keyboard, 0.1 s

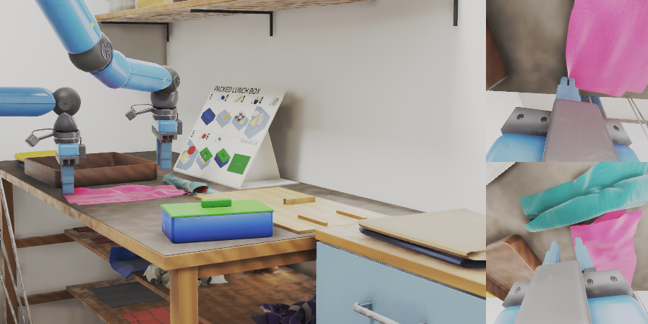R -214 273 2100, -5 99 15, 31 16 -94, 32. L -449 326 1993, -3 100 7, 32 7 -95, 2. Base. Camera 344, 0 13 99, 100 1 0

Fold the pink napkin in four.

L> r2 s3 k2 l1 x2
